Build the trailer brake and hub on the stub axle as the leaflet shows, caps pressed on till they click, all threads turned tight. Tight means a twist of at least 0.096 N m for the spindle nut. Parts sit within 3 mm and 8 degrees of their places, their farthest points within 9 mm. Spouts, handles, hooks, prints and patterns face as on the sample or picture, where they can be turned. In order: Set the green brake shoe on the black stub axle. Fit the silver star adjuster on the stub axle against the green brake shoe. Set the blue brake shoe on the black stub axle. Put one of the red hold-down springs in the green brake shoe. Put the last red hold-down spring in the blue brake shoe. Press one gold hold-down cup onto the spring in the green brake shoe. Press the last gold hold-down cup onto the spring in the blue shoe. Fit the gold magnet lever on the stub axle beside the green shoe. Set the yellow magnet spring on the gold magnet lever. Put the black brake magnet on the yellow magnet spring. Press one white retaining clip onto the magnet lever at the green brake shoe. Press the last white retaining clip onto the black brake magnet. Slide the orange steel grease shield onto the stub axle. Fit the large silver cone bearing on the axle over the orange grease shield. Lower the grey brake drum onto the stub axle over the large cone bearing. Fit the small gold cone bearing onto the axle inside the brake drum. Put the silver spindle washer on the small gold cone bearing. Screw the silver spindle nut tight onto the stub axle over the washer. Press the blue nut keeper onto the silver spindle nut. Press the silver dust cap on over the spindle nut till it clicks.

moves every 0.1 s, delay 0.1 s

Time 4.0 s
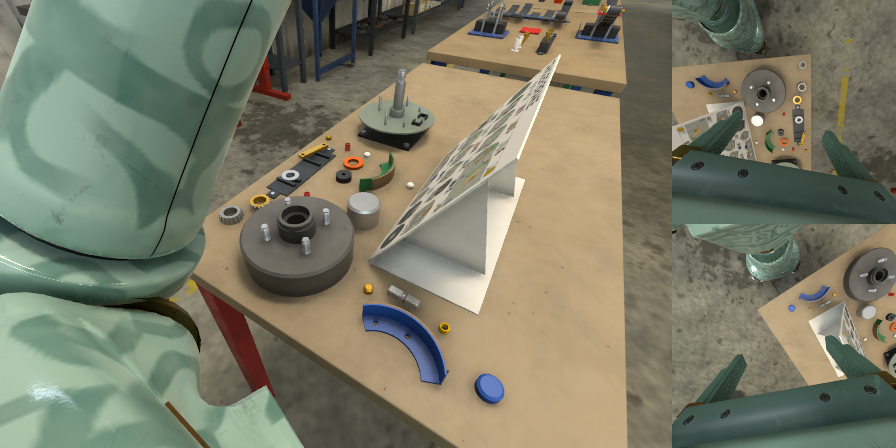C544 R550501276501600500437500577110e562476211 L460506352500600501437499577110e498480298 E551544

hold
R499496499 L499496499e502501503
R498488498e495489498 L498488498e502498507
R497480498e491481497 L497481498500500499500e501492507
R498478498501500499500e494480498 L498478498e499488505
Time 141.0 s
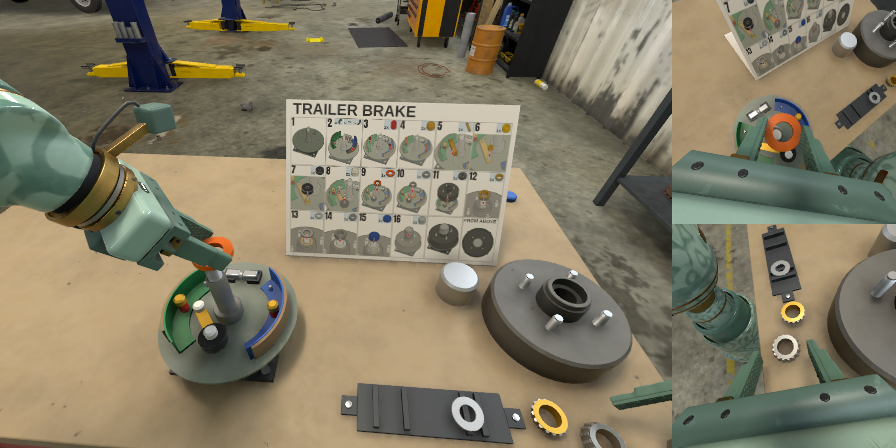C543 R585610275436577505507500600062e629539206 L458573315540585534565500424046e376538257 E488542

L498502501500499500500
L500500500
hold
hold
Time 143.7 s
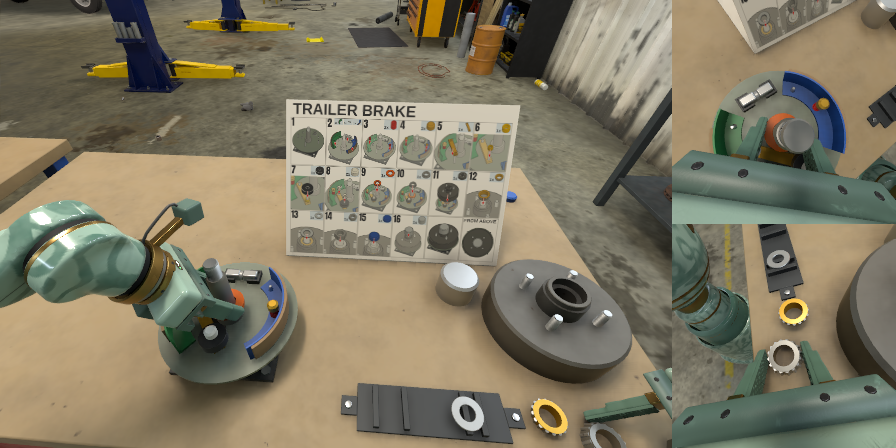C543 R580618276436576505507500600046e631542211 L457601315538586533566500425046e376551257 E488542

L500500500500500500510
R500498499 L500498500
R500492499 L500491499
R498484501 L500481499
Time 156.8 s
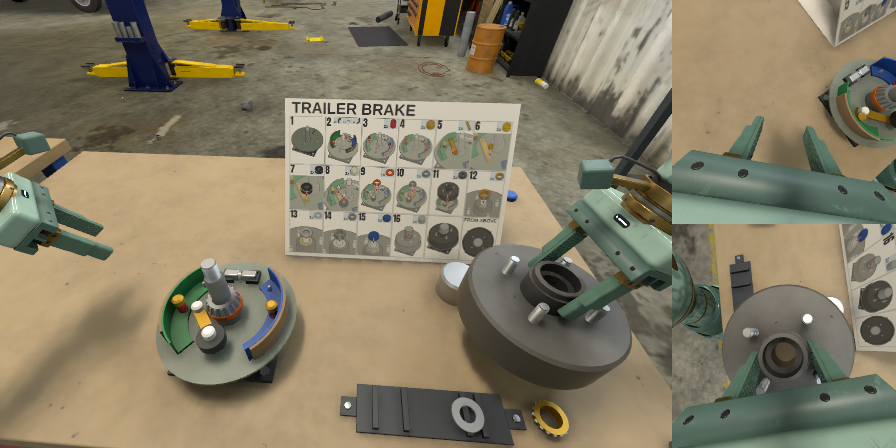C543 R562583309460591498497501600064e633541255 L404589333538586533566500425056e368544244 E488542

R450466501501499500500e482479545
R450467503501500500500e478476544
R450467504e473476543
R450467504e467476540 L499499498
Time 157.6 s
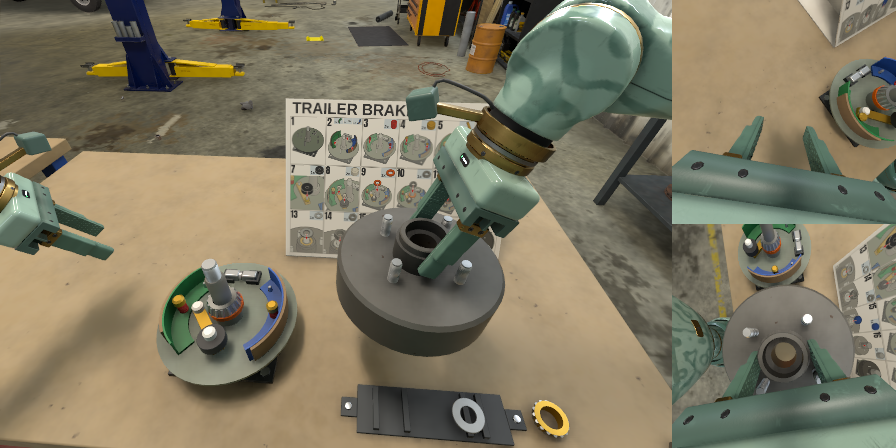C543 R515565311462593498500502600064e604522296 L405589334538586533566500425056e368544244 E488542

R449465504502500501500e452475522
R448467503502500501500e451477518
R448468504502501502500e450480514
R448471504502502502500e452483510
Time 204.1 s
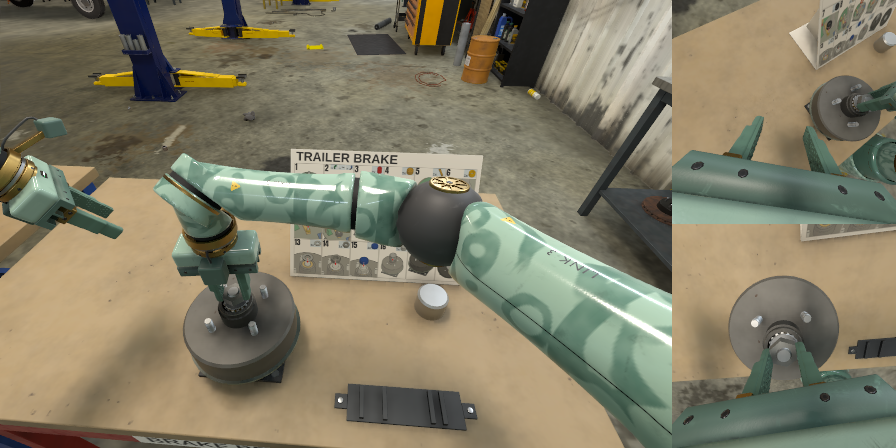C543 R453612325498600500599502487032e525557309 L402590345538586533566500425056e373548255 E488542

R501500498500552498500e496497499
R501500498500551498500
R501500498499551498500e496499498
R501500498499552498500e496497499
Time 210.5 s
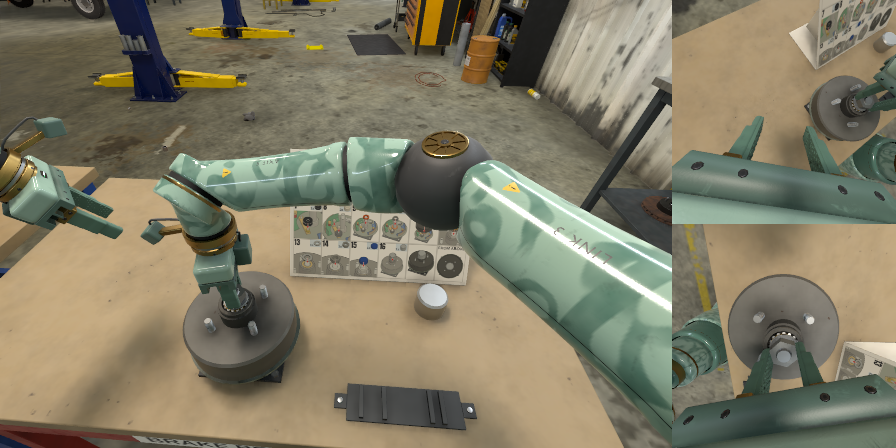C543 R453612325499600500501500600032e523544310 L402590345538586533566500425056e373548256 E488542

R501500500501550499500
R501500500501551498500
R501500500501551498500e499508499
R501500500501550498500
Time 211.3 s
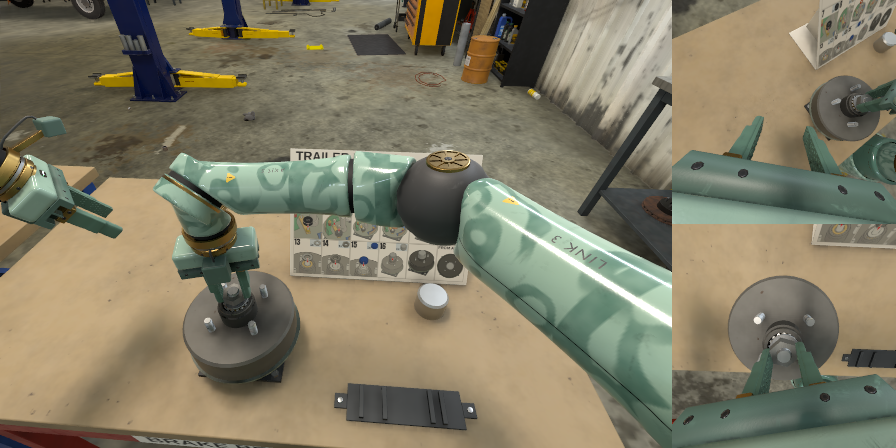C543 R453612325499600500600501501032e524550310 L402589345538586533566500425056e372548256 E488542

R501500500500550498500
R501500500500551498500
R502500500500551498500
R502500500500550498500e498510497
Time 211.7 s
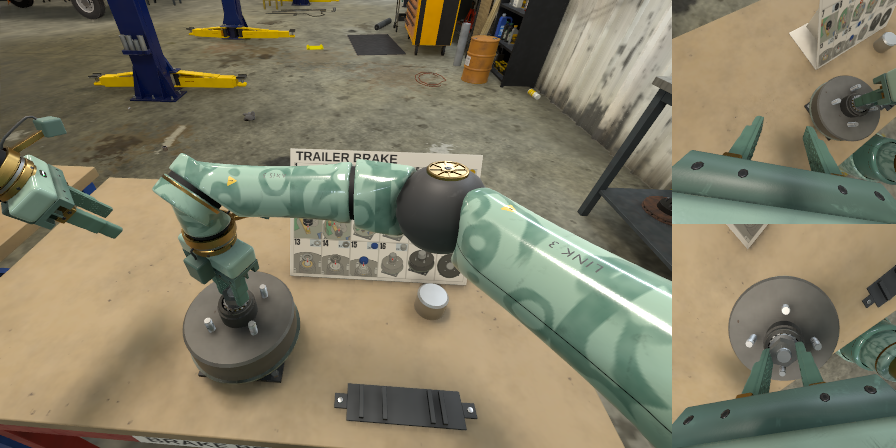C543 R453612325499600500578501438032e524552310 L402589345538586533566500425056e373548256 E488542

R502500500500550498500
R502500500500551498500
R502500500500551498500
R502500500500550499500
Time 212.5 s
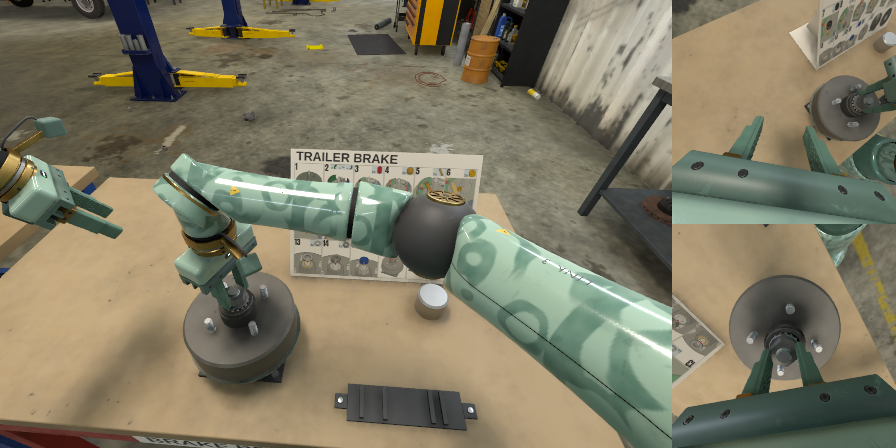C543 R453612325499600500451500413032e524560308 L402590345538586533566500425056e373548255 E488542

hold
R502500499500500499513
hold
hold
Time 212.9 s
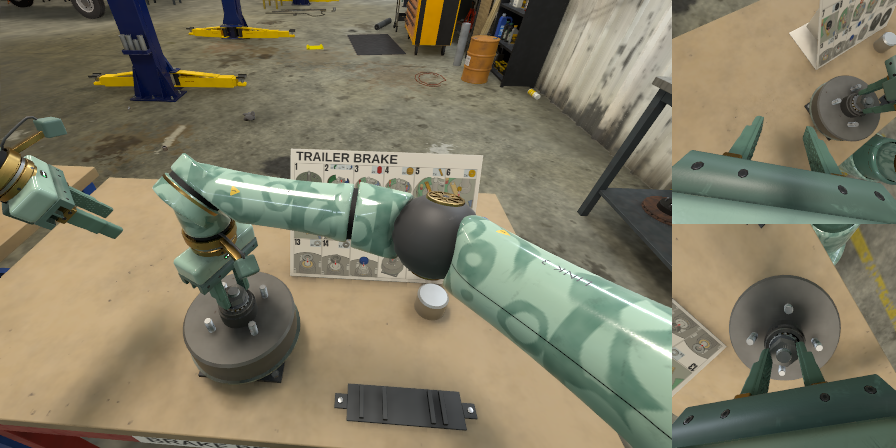C543 R453612325499600500449500414045e524560308 L402589345538586533566500425056e373548256 E488542

hold
R499499499500496499500
R500500499499477499500
R500500499499457500500
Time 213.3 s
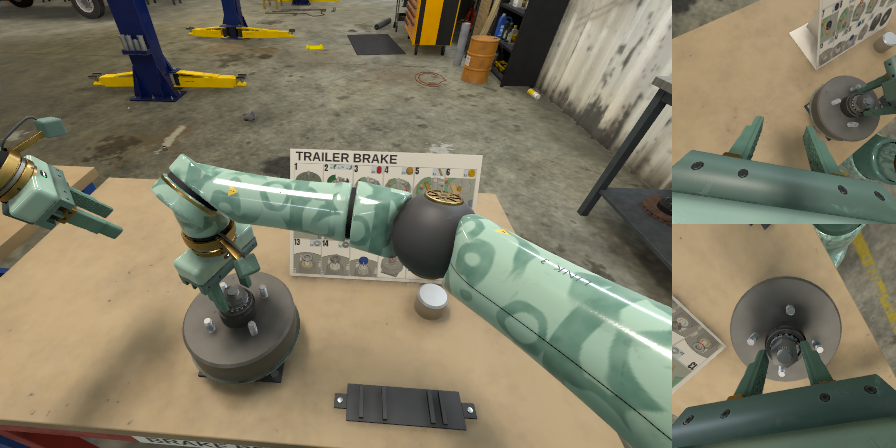C543 R453612325500600500456500410045e524559308 L402589345538586533566500425056e373548256 E488542

R501499500499449501500
R501499500500448500500
R500499500500448500500
R499499499499448500500
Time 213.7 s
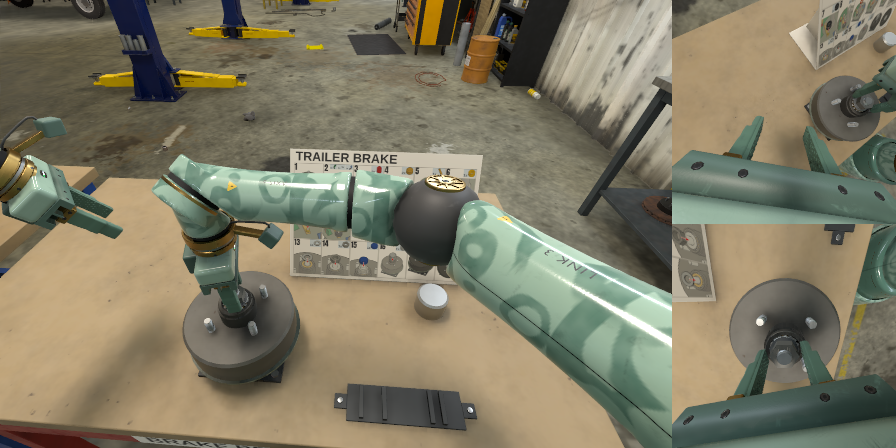C543 R453612325500600500531500405045e524555309 L402589345538586533566500425056e372548255 E488542

R500500499499448500500e500495500
R501499500499448501500
R501499500499448500500
R500499500500447500500
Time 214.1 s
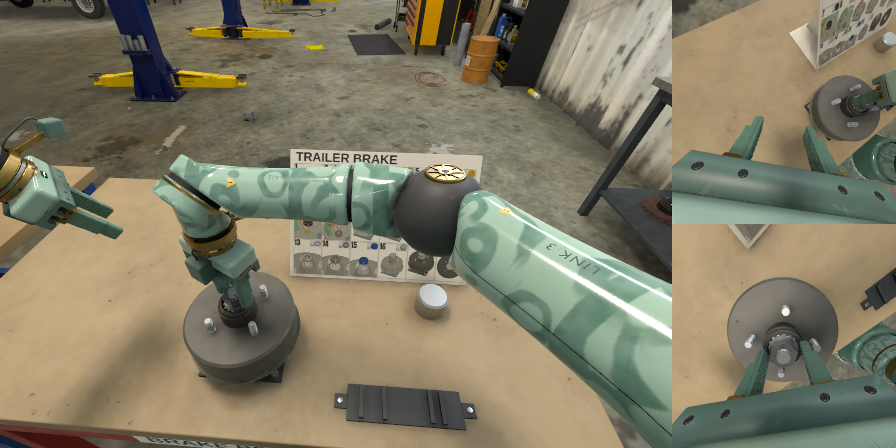C543 R453612325500600500590500456045e524552309 L402590345538586533566500425056e373548256 E488542

R500499499500448500500
R501500499499448500500
R500499500499448501500
R500499500499448501500
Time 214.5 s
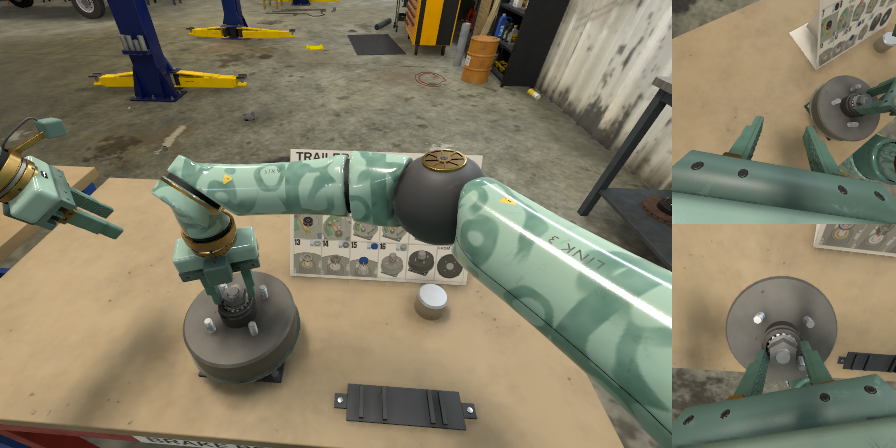C543 R453612325500600500590500544045e523548310 L402590345538586533566500425056e373548256 E488542

R501499500500448500500
R500499499500447500500
R500500499499447500500
R500500500499448500500e500498500
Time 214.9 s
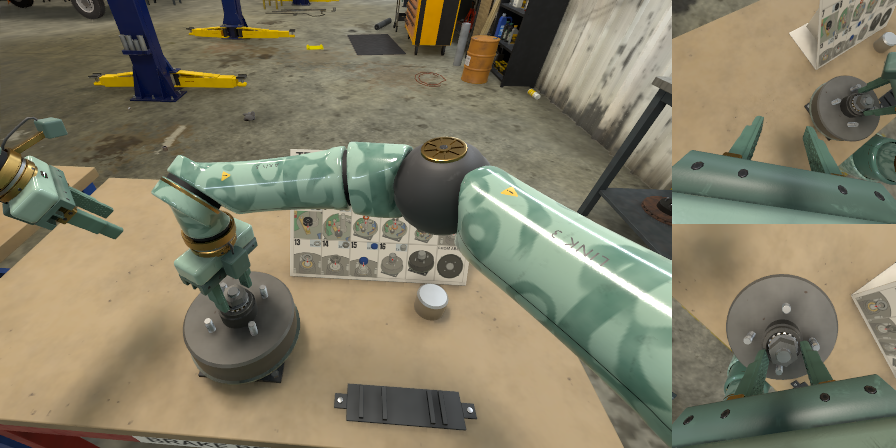C543 R453612325500600500530500595045e523545310 L402590345538586533566500425056e373548256 E488542

R501499500499448500500
R501499500499448500500
R500499500499448500500
R500499499499448501500
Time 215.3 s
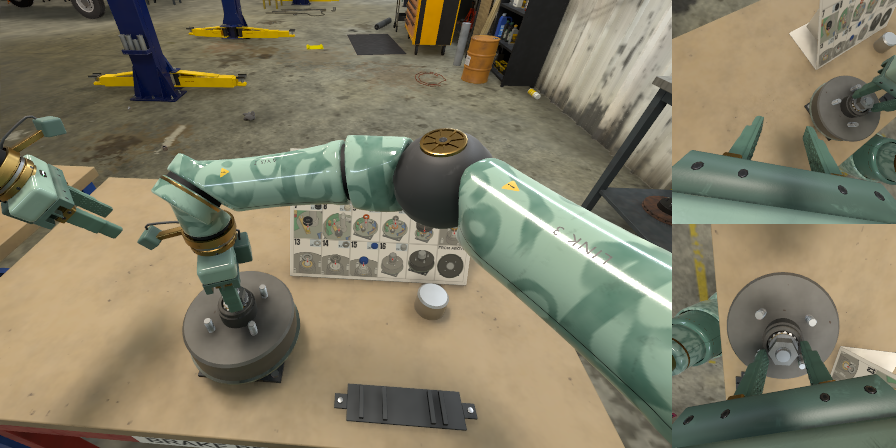C543 R453612325500600500453500588045e522542310 L402589345538586533566500425056e372548255 E488542

R501499499500447501500
R501499500500447500500
R500500500499448500500
R499500500499452500500
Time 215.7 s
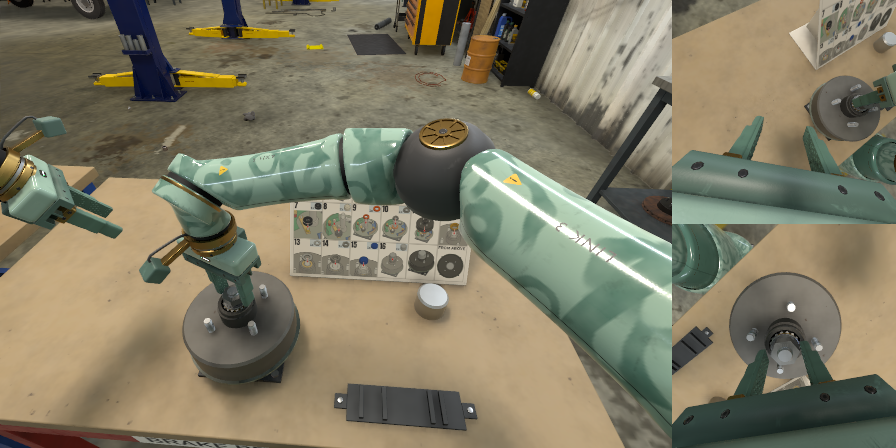C543 R453612325500600500404500527045e522540309 L402589345538586533566500425056e372548255 E488542

R500499500500470500500
hold
R501499499500499500500
R500500499500500500475
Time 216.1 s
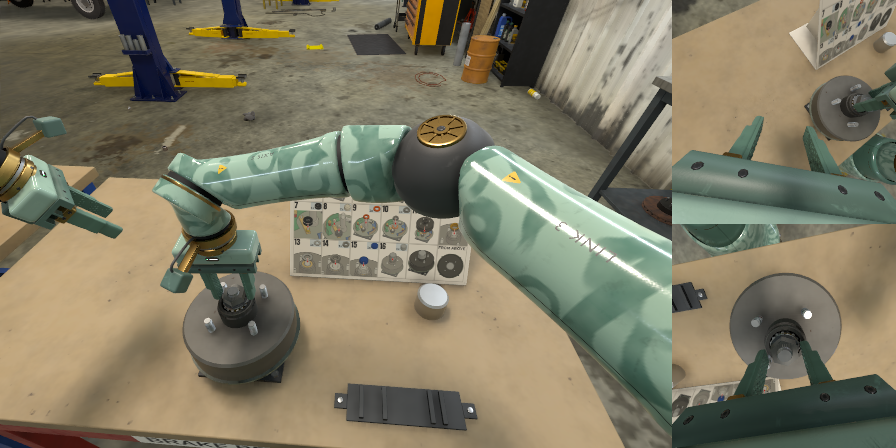C543 R453612325500600500400500500045e522539309 L402589345538586533566500425056e372548255 E488542

hold
hold
hold
R502499499500504500500
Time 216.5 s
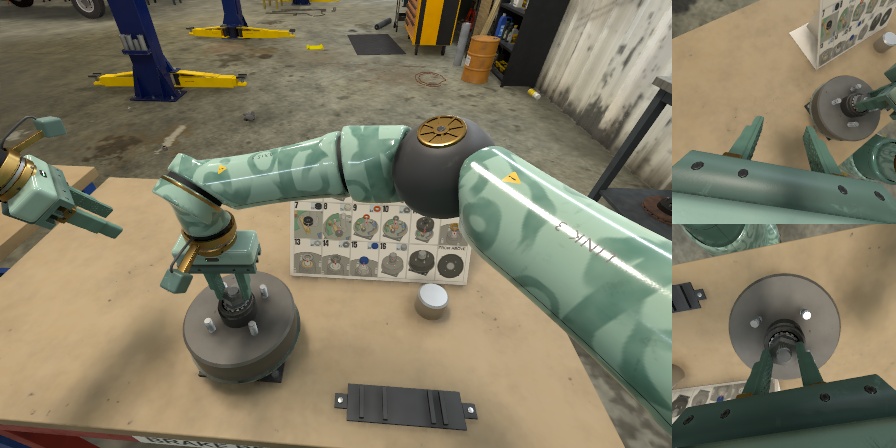C543 R453612325500600500400500500032e522540309 L402589345538586533566500425056e373548255 E488542

R502499499500522500500
R502499499500542499500
R501500499500551499500e501506499
R501500499501553500500
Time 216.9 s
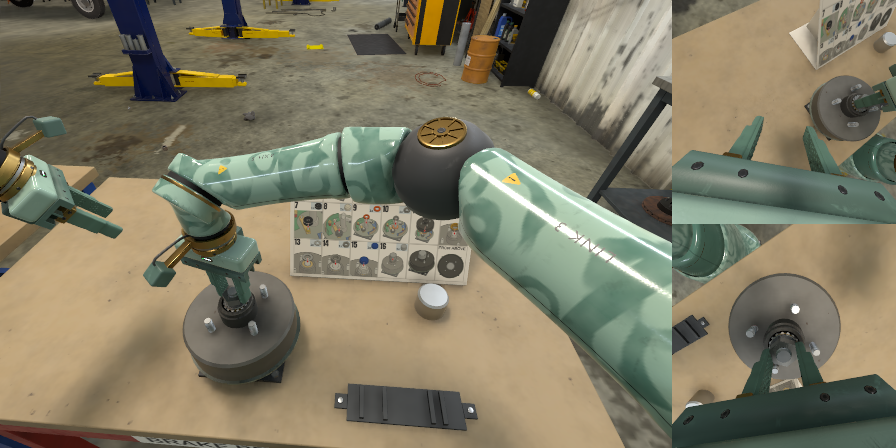C543 R453612325500600500414500551032e522541309 L402590345538586533566500425056e373548255 E488542

R501500499501553499500
R501500499501553499500
R501500499501552499500
R501500500501552499500
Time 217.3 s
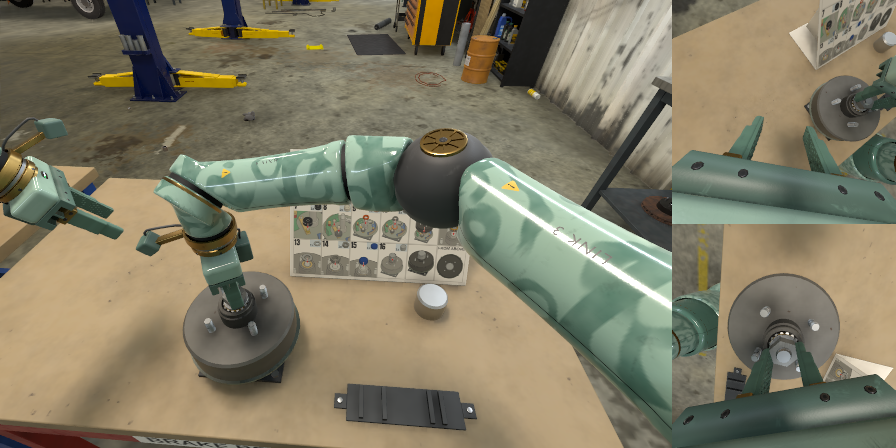C543 R453613325499600500477500597032e523543310 L402590345538586533566500425056e373548256 E488542

R501500500501552499500e500508500
R501500500501552499500
R500500500501553499500
R500500500501553498500
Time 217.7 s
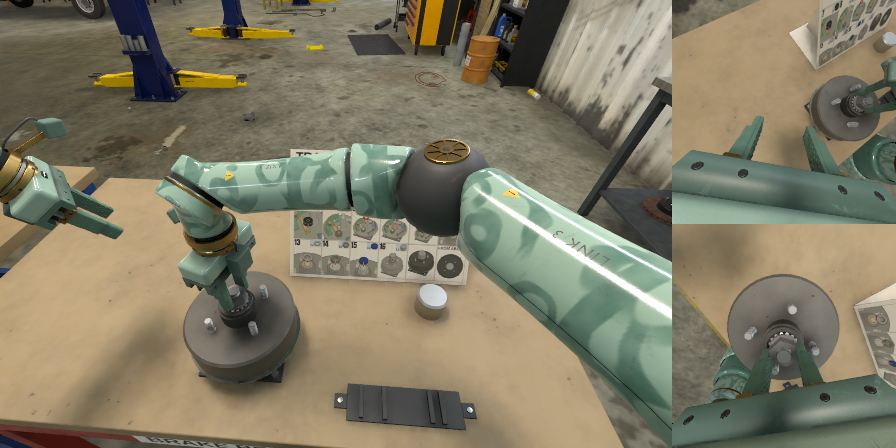C543 R453613325499600500546501589032e524546310 L402590345538586533566500425056e373548256 E488542

R500500500501552498500
R501500501501552498500
R501500501501552498500
R501500501501552498500
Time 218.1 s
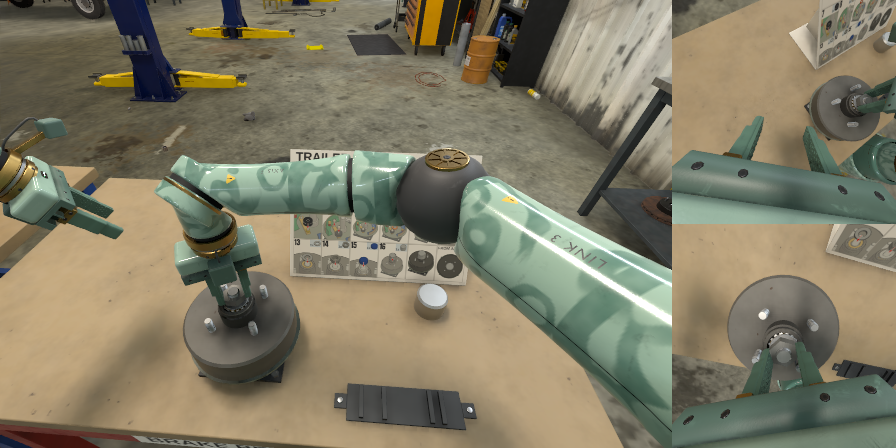C543 R453613325498600500598502519032e524549310 L402590345538586533566500425056e373548256 E488542

R501500501500552498500
R501500501500553498500e498509498
R501500501500553498500
R502500501500552498500
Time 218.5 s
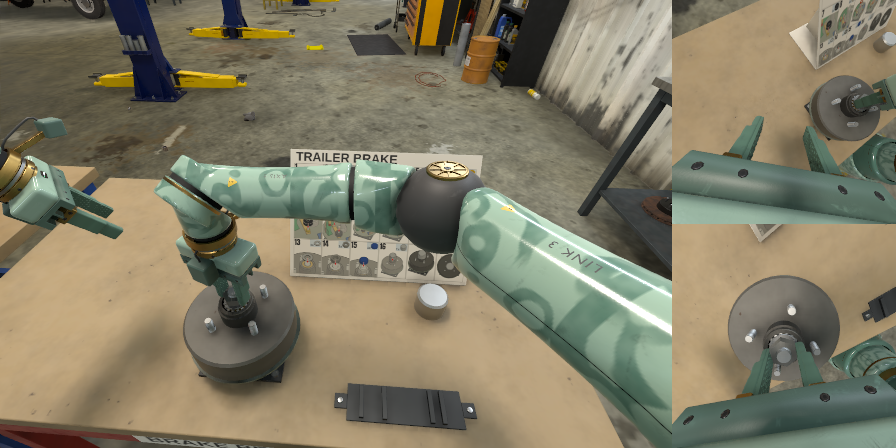C543 R453612325498600500587501451032e525552310 L402590345538586533566500425056e373548256 E488542

R502500501500552498500
R502500500500553498500
R502500500500553498500
R502500500500552498500
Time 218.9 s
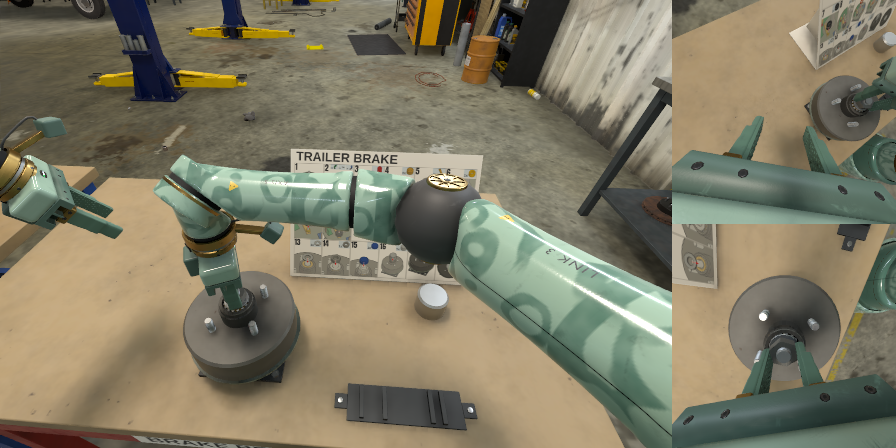C543 R453612325499600500515501401032e525556309 L402589345538586533566500425056e373548256 E488542

R502500500500552498500
R502500499500549499500e497511496
R502500499500530499500
R502500499499510499500
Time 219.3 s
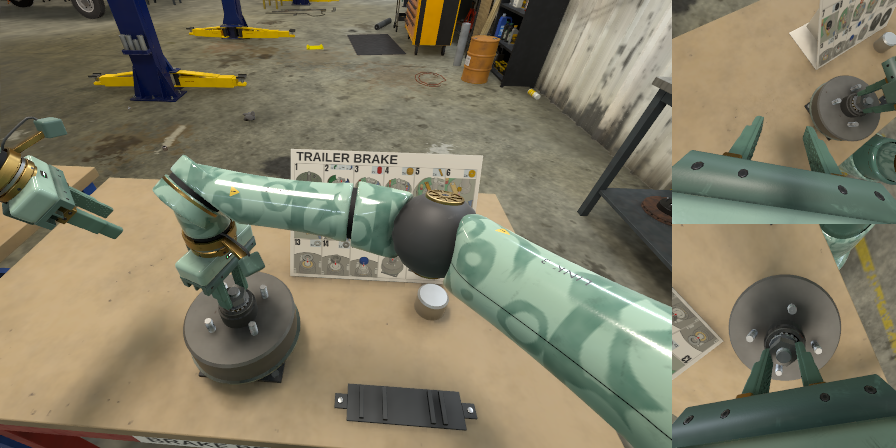C543 R453613325499600501453500412032e524560308 L402590345538586533566500425056e373548255 E488542

hold
hold
R502500499499499499513
hold
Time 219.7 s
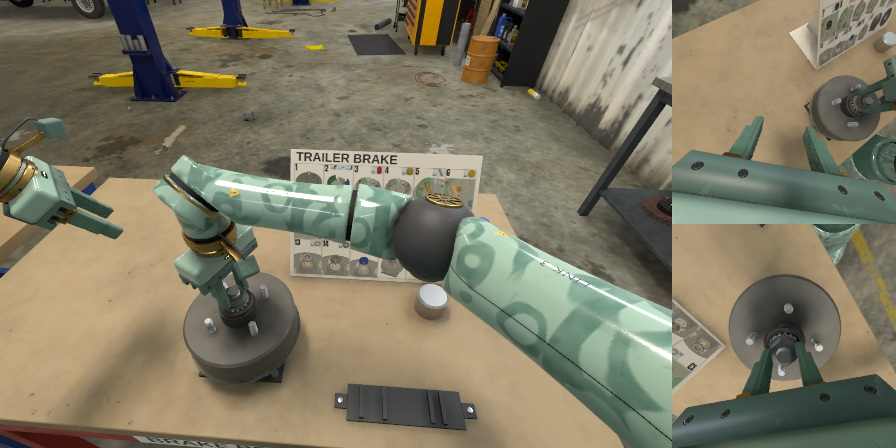C543 R453613326499600500450500413045e524560308 L402590345538586533566500425056e373548256 E488542

hold
R500500499500500499500
R500500499500496499500
R501499499500477500500
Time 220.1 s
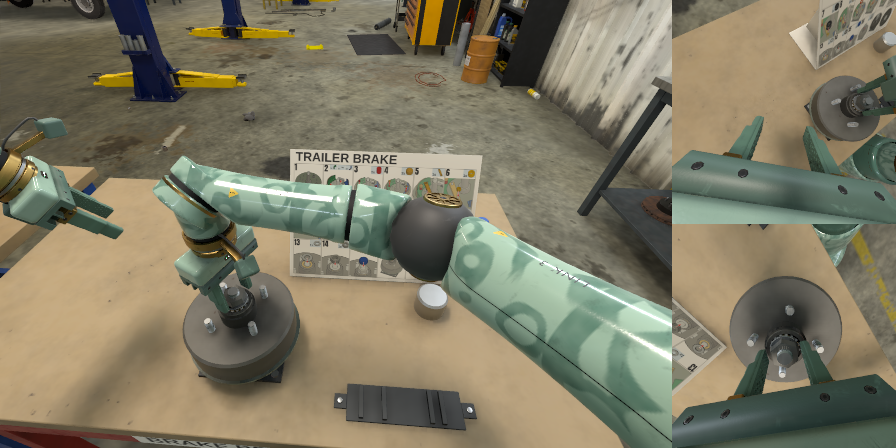C543 R453613325500600500452500412045e524560308 L402590345538586533566500425056e373548256 E488542

R501499500499458500500
R500499500499450500500
R500499499499448501500
R500499500500448501500
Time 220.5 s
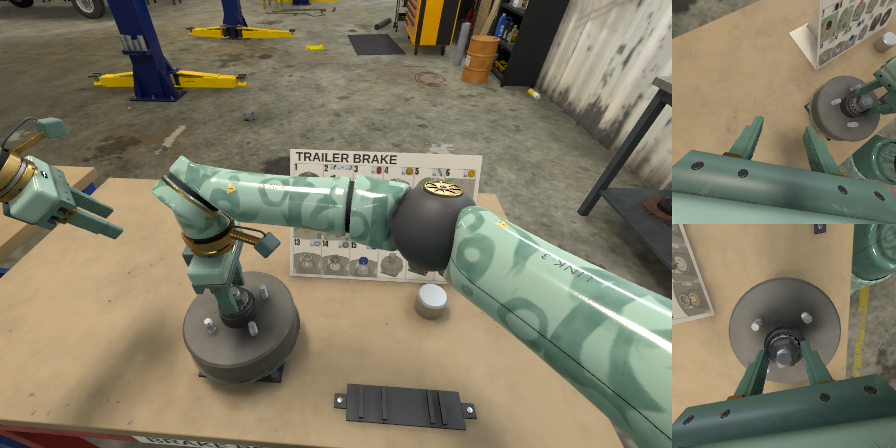C543 R453613325500600500512500401045e524557308 L402590345538586533566500425056e373548256 E488542

R500500500500448500500
R500499499499447500500
R500499499499447500500
R501499500500448500500
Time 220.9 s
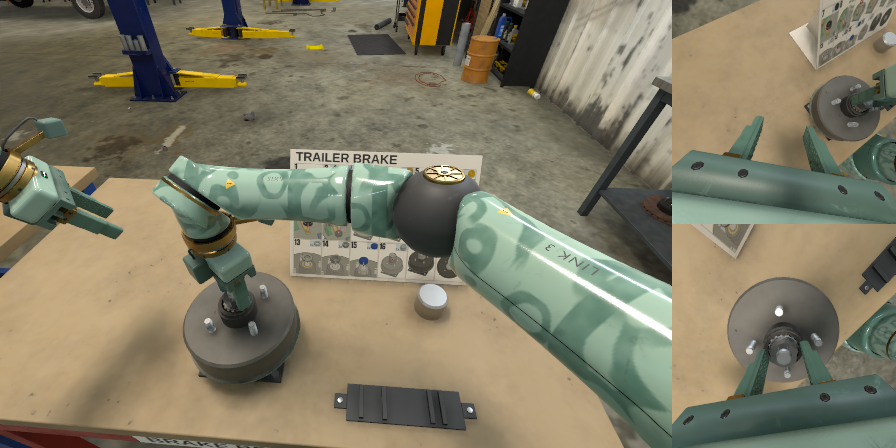C543 R453613325500600500586500448045e524552309 L402590345538586533566500425056e373548256 E488542

R501499500500448500500
R500499500499448500500
R500499499499448500500e500497500
R500500499499448501500
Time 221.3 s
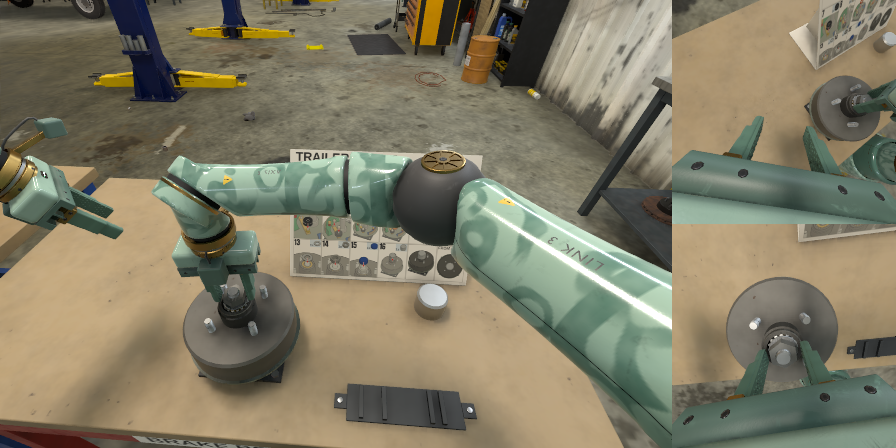C543 R453613325500600500597500526045e523549310 L402590345538586533566500425056e373548256 E488542

R501500500499448501500
R501499500500448500500
R500499499500448500500
R500499499499448500500
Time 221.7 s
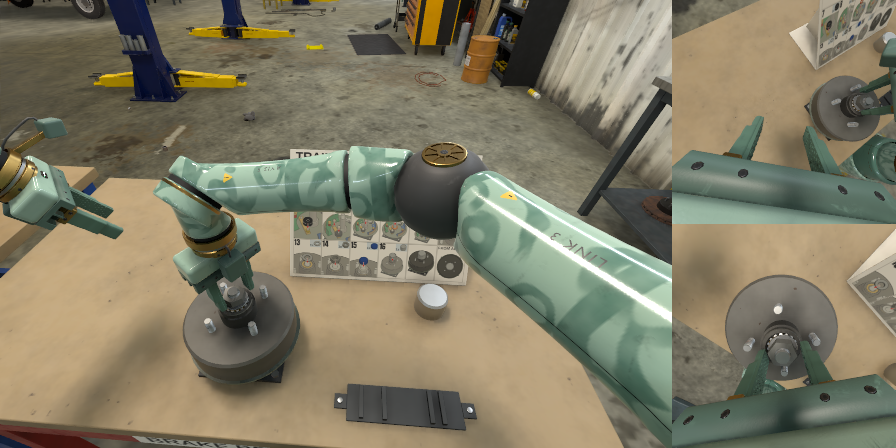C543 R453613325500600500557500582045e523547310 L402590345538586533566500425056e372548256 E488542

R500499500499448500500
R500499500499447500500
R501500500499447500500
R501499500500448501500
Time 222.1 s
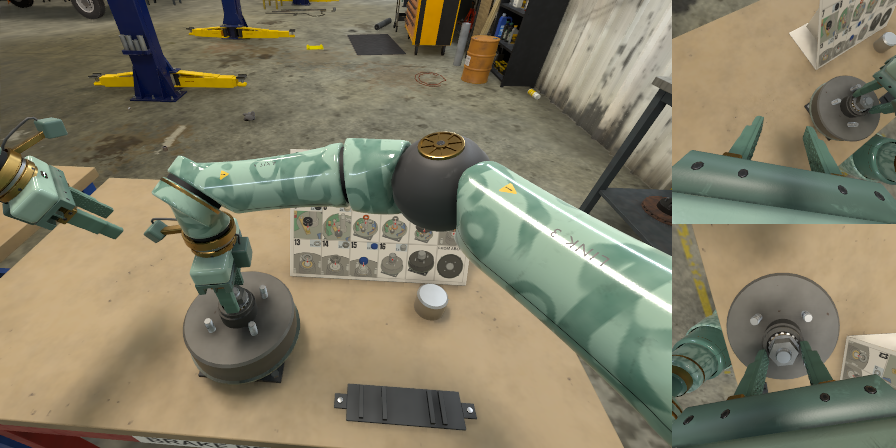C543 R453613325500600500470500595045e522543310 L402590345538586533566500425056e373548256 E488542

R500499500500448501500
R500500499499448500500
R500500499499448500500
R500499500499448500500
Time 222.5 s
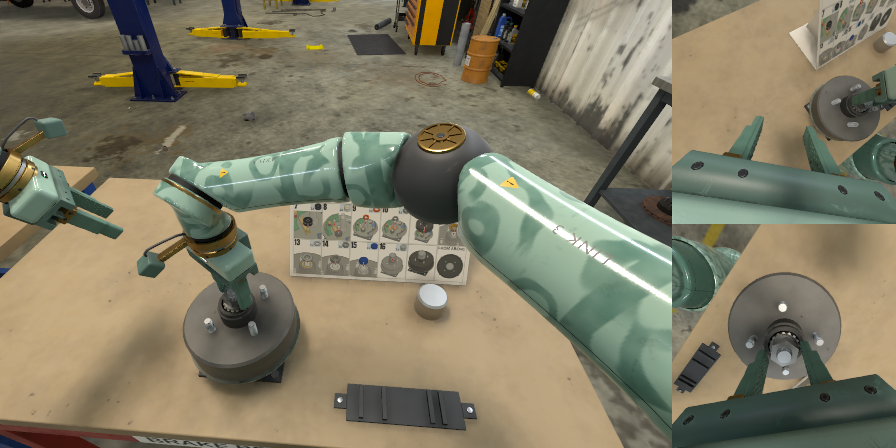C543 R453613325500600500411500545045e522541309 L402590345538586533566500425056e373548256 E488542

R501499500500451500500
R501499500500470500500
R500499499500490500500
hold
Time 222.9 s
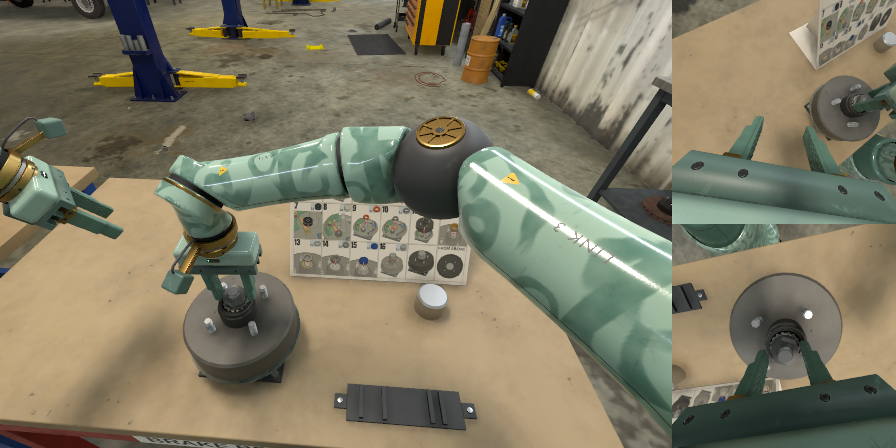C543 R453613325500600500400500500045e522540309 L402590345538586533566500425056e373548256 E488542

R500500500500500500475
hold
hold
hold
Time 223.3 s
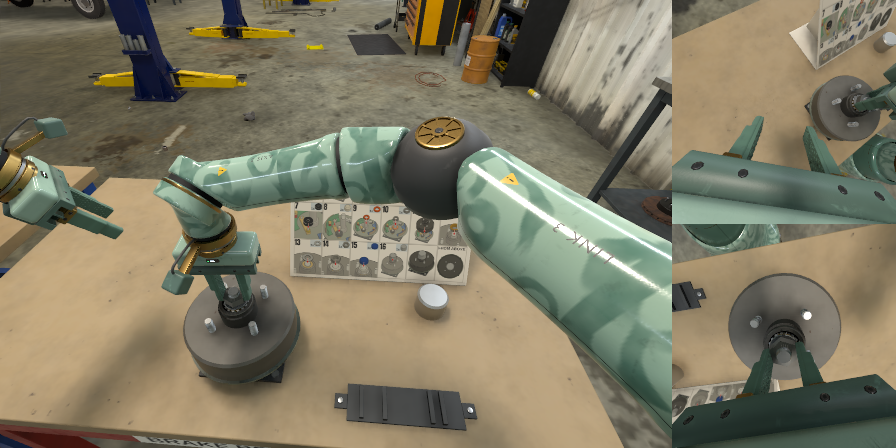C543 R453613325500600500400500499032e522540309 L402590345538586533566500425056e373548256 E488542

R502499499500504500500
R502499499500523500500e502506502
R502500499500543499500
R501500499500551500500
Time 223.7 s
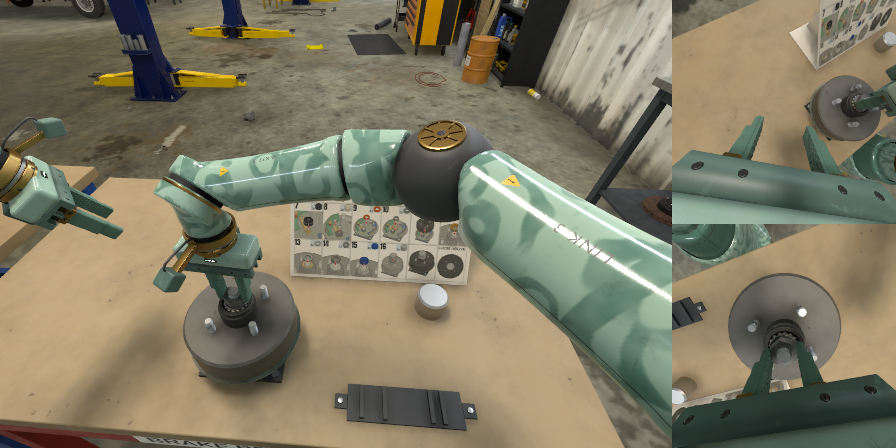C543 R453613325500600500406500533032e522541309 L402590345538586533566500425056e373548255 E488542

R501500499501552500500
R501500499501552499500
R501500499501552499500
R501500499501552499500
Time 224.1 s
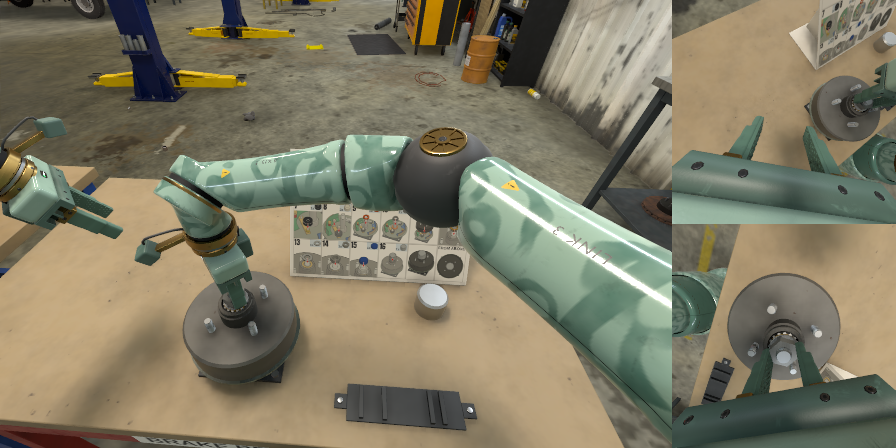C543 R453613325499600500458500591032e523543310 L402590345538586533566500425056e372548255 E488542

R501500500501553499500
R500500500501553499500
R500500500501552499500
R500500500501552499500
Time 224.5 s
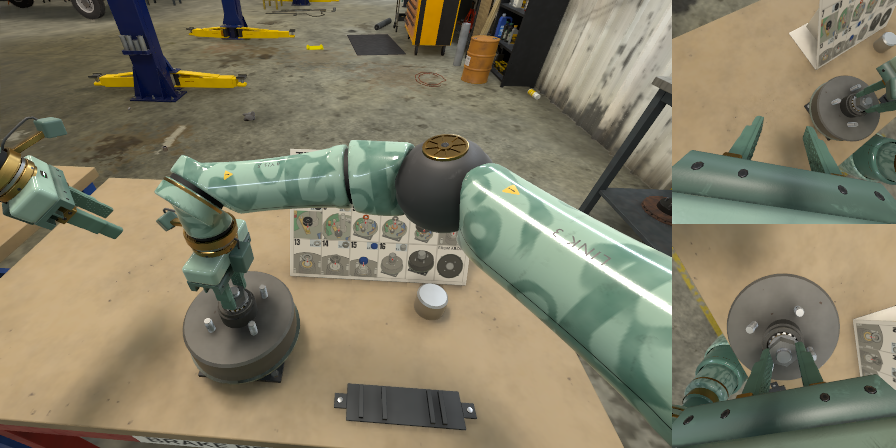C543 R453613325499600500536501593032e523545310 L402589345538586533566500425056e372548256 E488542

R500500500501552498500e499508498
R500500501501552498500
R500500501501553498500
R501500501501553498500
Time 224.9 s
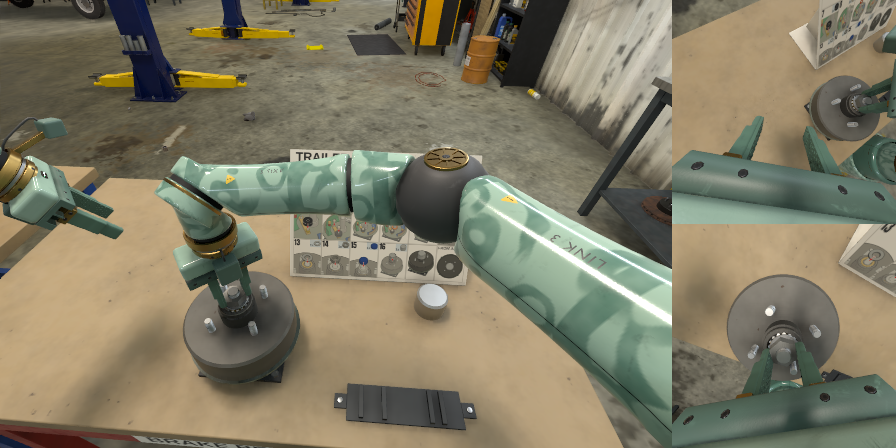C543 R453613325499600500592501538032e524549310 L402590345538586533566500425056e372548256 E488542

R501500501501552498500
R501500501501552498500
R501500501501552498500
R501500501500553498500
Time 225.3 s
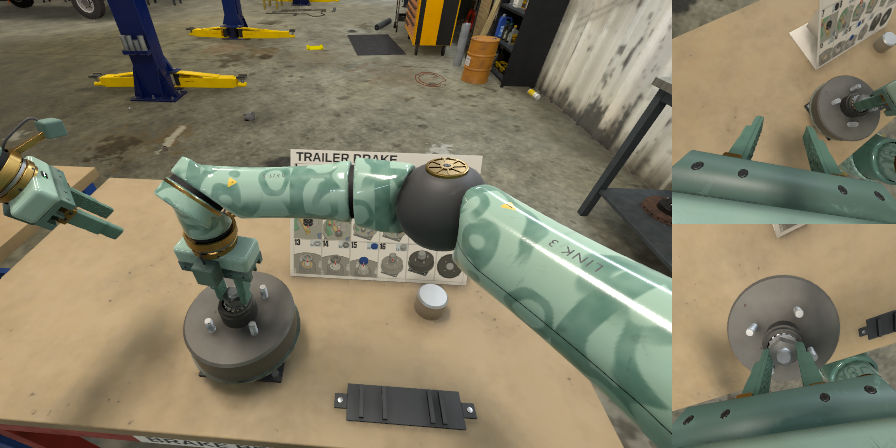C543 R453613325498600500595501469032e524551310 L402590345538586533566500425056e373548256 E488542

R502500501500553498500
R502500501500552498500
R502500501500552498500e498510497
R502500500500553498500
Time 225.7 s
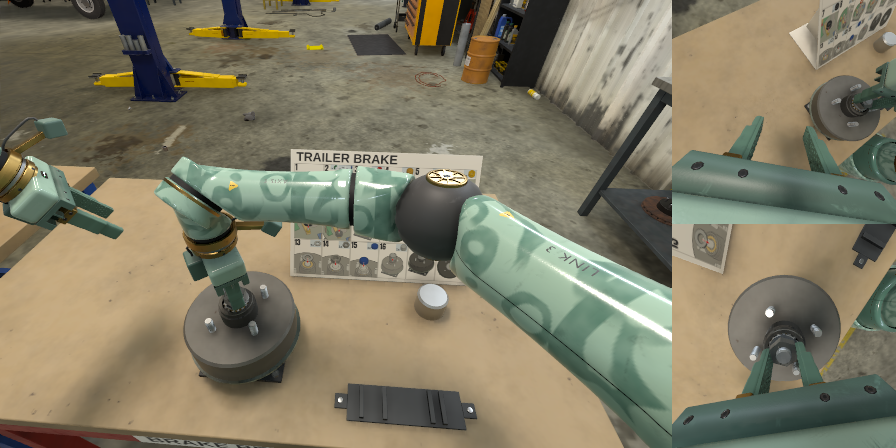C543 R453613325499600500544501410032e525554310 L402590345538586533566500425056e373548256 E488542

R502500500500553498500
R503500500500552498500
R503500499500549498500
R503500499500530499500
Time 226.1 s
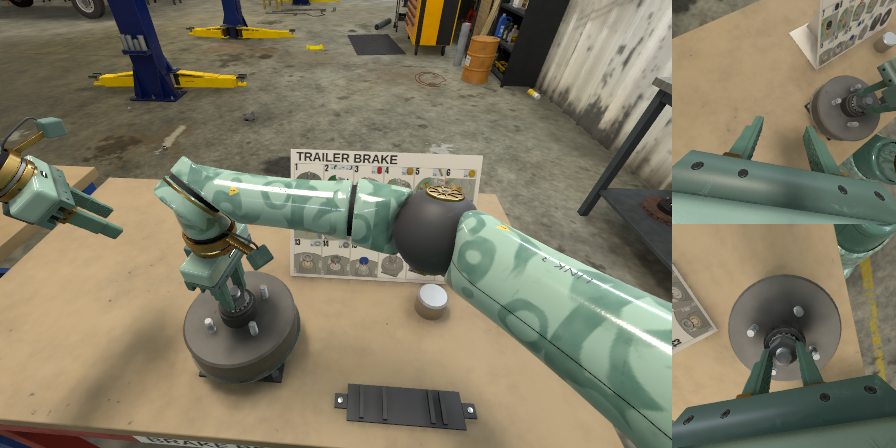C543 R453613325499600501458500409032e524559308 L402590345538586533566500425056e373548256 E488542

R502500499499510499500
hold
hold
R503500499499500499513
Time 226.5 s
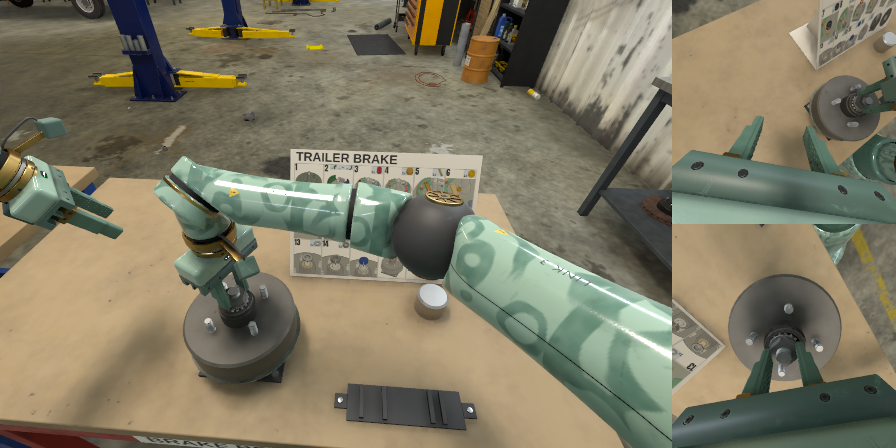C543 R453613326499600500450500413032e524560308 L402590345538586533566500425056e373548256 E488542

hold
R501500499500499499500
hold
R500499499500496500500
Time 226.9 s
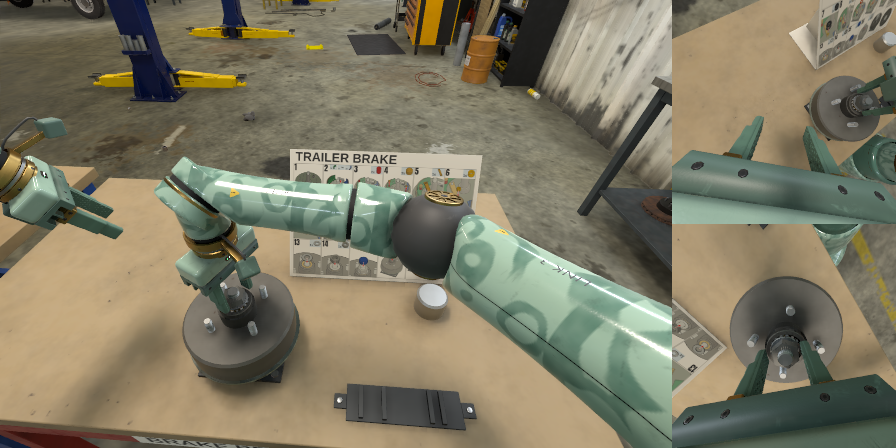C543 R453613325500600500450500413045e524560308 L402590345538586533566500425056e373548256 E488542

R500499499499479500500
R500499500499460500500
R500499500500452500500
R501499500500451500500
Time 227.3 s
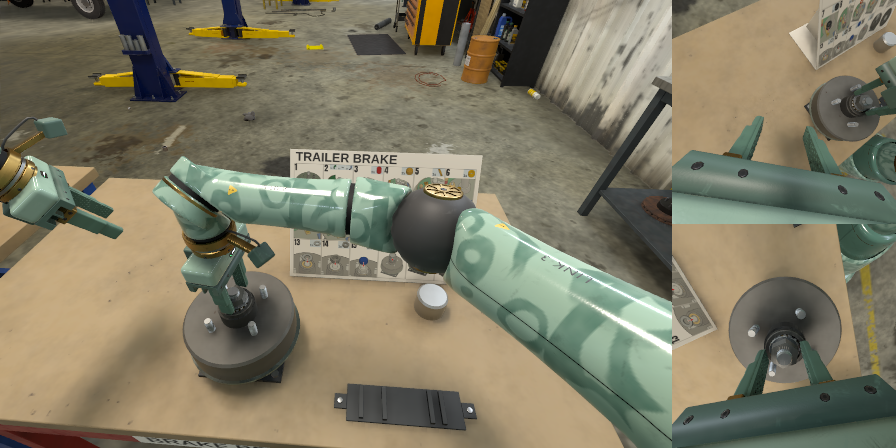C543 R453613325500600500499500400045e524557309 L402590345538586533566500425056e373548256 E488542

R500500499499451500500
R500499499499451500500
R500499499499450500500
R500499500500450500500
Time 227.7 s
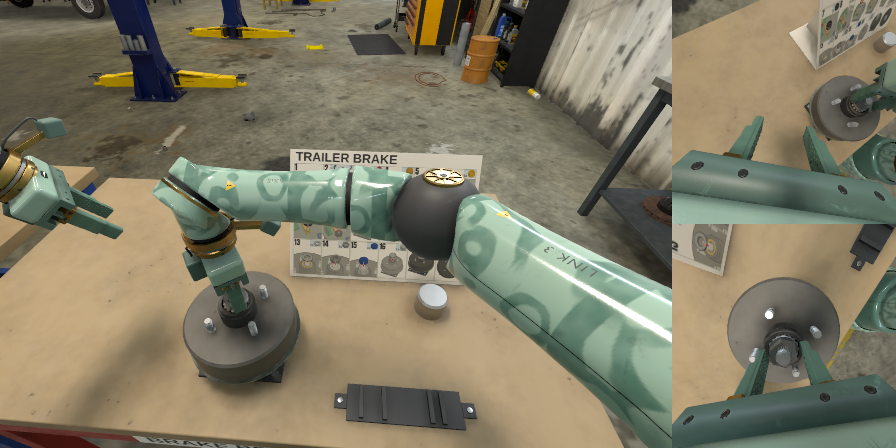C543 R453613325500600500561500421045e524554309 L402590345538586533566500425056e373548256 E488542

R500500500500451501500e501496501
R501499500499451501500
R501499500499450500500
R500499499500451500500
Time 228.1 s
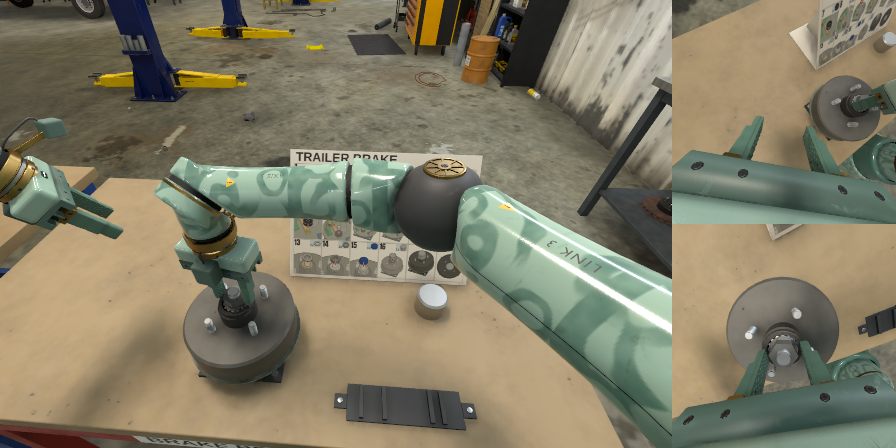C543 R453613325500600500600500494045e523550310 L402590345538586533566500425056e372548256 E488542

R500499499500451500500
R500499500499450500500
R501500500499450500500
R501500500499451500500
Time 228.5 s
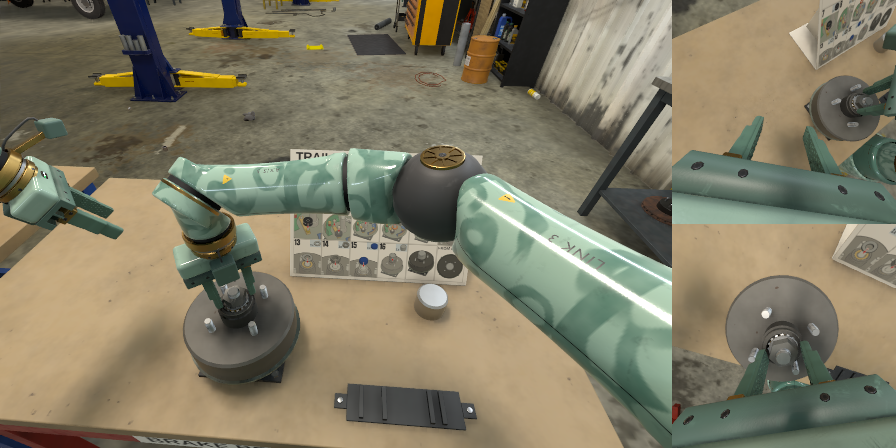C543 R453613325500600500576500565045e523547310 L402590345538586533566500425056e373548256 E488542

R501499499499451500500
R500499499500451501500
R500499500500451501500e501498501
R501500500499451500500
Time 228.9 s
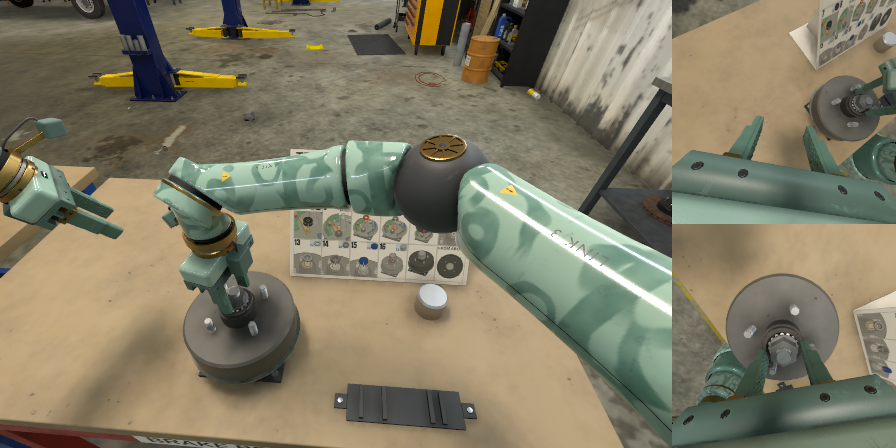C543 R453613325500600500511500599045e523544310 L402590345538586533566500425056e373548256 E488542

R500500500499451500500
R500499500500454500500
R500499499500471500500
hold
